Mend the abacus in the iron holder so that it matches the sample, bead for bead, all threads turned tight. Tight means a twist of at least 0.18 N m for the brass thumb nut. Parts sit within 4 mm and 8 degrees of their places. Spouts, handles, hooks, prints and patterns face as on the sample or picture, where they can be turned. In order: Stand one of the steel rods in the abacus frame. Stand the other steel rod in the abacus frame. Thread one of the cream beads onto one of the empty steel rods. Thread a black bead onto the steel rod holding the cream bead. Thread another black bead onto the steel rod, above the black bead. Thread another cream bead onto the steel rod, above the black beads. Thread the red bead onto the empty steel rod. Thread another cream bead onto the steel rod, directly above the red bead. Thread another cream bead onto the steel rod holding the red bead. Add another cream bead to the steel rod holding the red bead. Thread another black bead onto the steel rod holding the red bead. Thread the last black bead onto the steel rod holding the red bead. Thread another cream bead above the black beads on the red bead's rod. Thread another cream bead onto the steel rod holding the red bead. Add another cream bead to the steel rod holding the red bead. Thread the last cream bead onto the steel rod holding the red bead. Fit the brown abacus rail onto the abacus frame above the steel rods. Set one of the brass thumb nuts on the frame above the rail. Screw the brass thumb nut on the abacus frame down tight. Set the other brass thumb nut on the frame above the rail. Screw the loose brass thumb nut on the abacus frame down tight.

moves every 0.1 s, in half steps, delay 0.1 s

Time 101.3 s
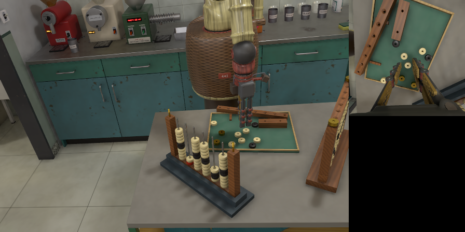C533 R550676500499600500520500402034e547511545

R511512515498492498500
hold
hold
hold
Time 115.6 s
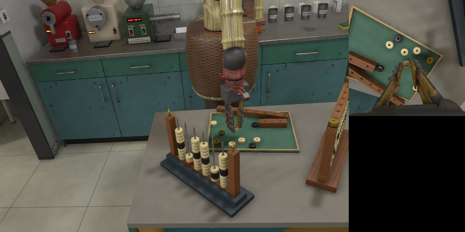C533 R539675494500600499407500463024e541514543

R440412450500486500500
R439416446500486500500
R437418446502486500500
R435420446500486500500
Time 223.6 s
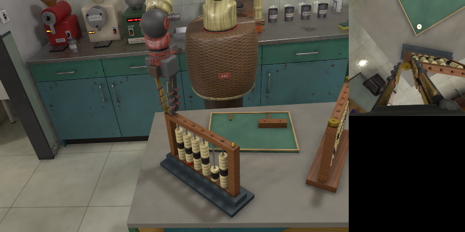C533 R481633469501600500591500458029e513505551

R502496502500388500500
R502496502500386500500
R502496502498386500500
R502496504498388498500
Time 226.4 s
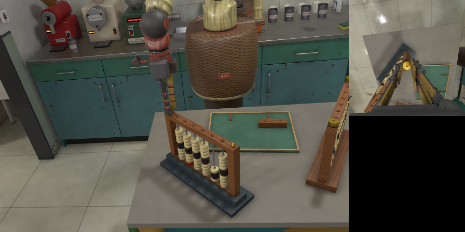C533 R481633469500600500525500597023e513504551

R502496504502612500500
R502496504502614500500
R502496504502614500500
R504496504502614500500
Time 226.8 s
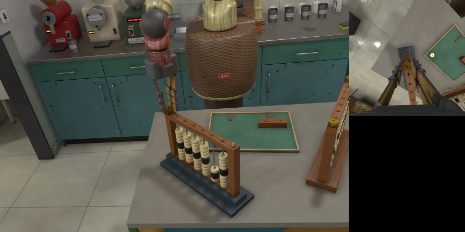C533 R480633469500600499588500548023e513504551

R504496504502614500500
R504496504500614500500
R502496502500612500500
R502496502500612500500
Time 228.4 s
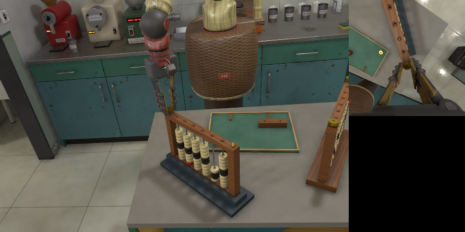C533 R480633469500600500407500464023e513504551

R504496500500568500506
R504496502500526500500
hold
hold
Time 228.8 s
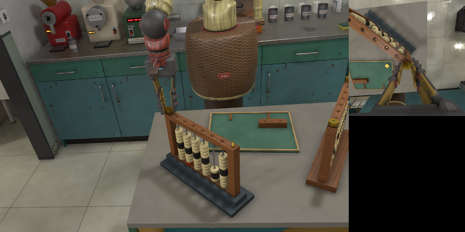C533 R480633469500600501401500513024e513505551

hold
hold
hold
hold
R502496502498456500500
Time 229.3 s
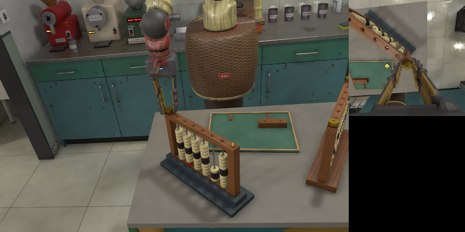C533 R481633469500600500401500513029e513504551

R502496502498410500500
R502496502500390500500
R502498502500388500500
R502498502500388500500
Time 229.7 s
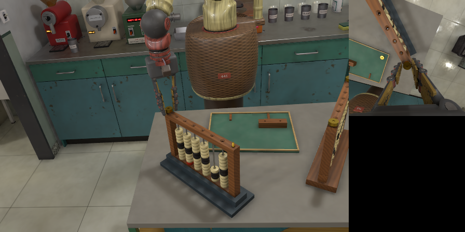C533 R481633469500600500411500454029e513504551

R502496502500388498500
R502496502500388498500
R502496502498388500500
R502496504498388500500
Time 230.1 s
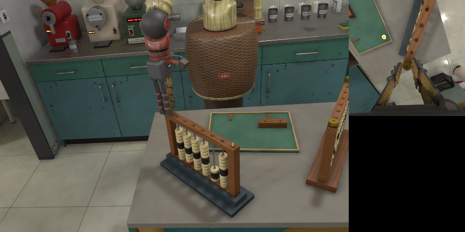C533 R480633469500600500472500404029e513505551

R502496504498386500500
R502496504500386498500
R502496502500388500500
R502496500500388500500
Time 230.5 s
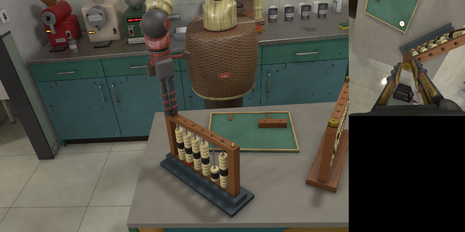C533 R481633469500600500551500414029e513504551

R502496502500388500500
R502496502500388500500
R502496502498388500500
R504496502498388498500
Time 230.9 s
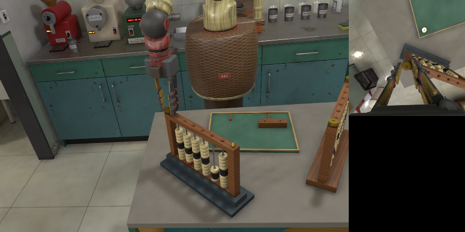C533 R480633469500600500594500467029e513505551

R502496504500388498500
R502496504500388500500
R502498502498388500500
R502496502498386500500
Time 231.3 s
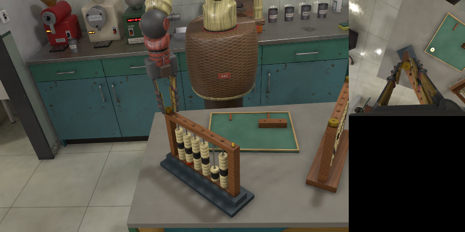C533 R481633469500600500584499554029e513505551

R502496502500386500500
R502496502500388500500
R502498502498388500500
R502496502498388500500
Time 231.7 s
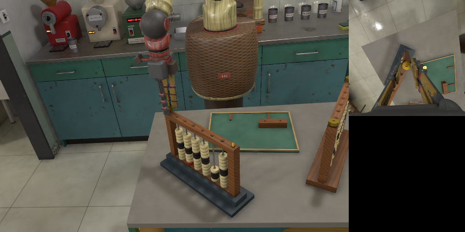C533 R480633469500600501518499598029e513505551

R502496502500388500500
R504496502500388500500
R504496502500394498484
R502496502498428498500
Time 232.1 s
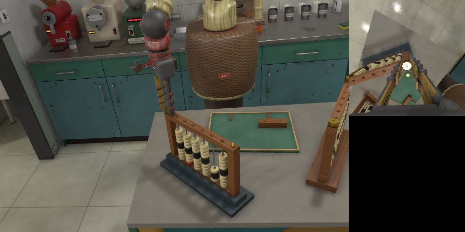C533 R481633469500600501442499581029e513505551

R502496502498468500500
R502496504500490500500
hold
R502496502500500500500
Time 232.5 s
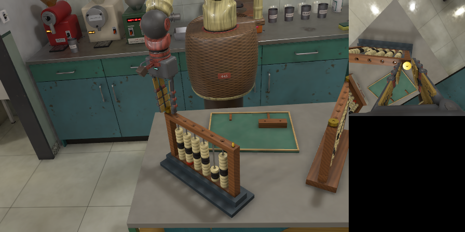C533 R481633469500600500424500565026e513505551

hold
hold
hold
R502498502500542500500
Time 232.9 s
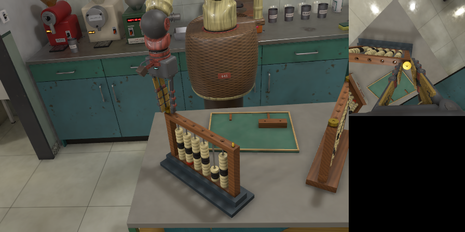C533 R481633469500600500424500565023e513505551

R502498502500586502500
R502498502500606502500
R502498502500606502500
R502498504502606500500
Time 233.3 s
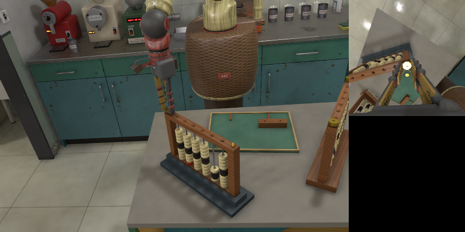C533 R481633469500600500472500596023e513505551

R502498504502606500500
R502498504502606500500
R502498504502606500500
R502498504502606500500
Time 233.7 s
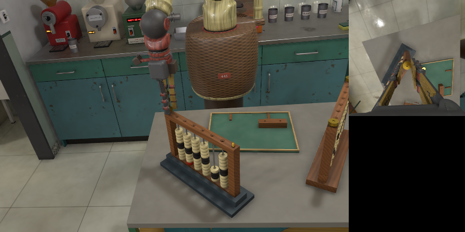C533 R481633469500600499546500589023e513505551

R502498504502606500500
R502498504502606500500
R504498504502606500500
R504498504502606500500
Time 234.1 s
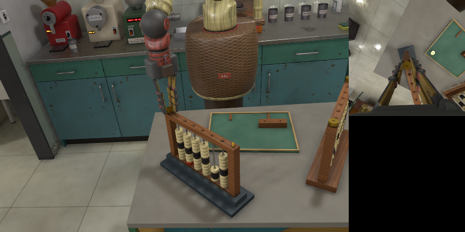C533 R480633469500600499591500541023e513505551

R504498504502606500500
R502498504502606498500
R502498502500606500500
R502498502500606500500
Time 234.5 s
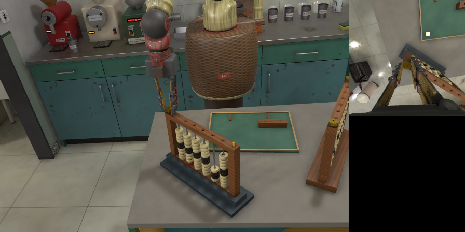C533 R480633469500600500594500467023e513505551

R504498502500606500500
R504498502500606500500
R504498502502606502500
R504498500502606502500
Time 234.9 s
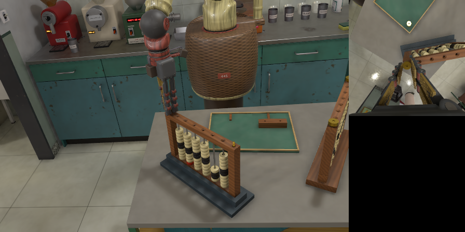C533 R480633469500600499545499411023e513505552

R504498500502606502500
R504496500500606500500
R504496500500604500500
R504496500500584500500
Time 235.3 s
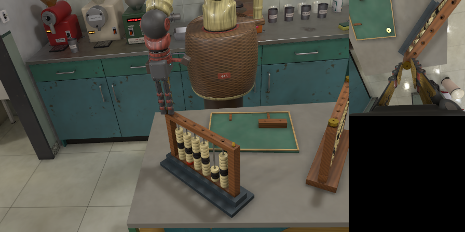C533 R480633469500600500471500404023e513505551

R504496500500562500500
R504496500500550500500
R504496500500548500500
R504496500500548500500
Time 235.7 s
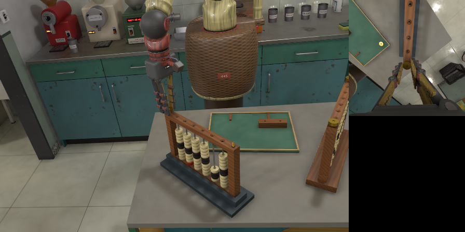C533 R480633469500600500425500434023e513505551

R504496500500548500500
R504496502500548500500
R504496502500546500500
R504496502500530500500
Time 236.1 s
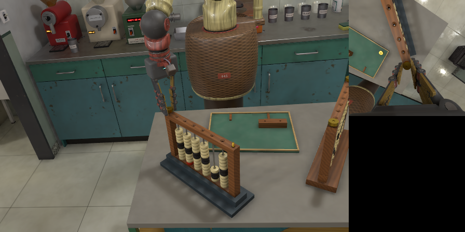C533 R480633469500600500409500459023e513505551

hold
hold
R502496502500502500511
hold
hold
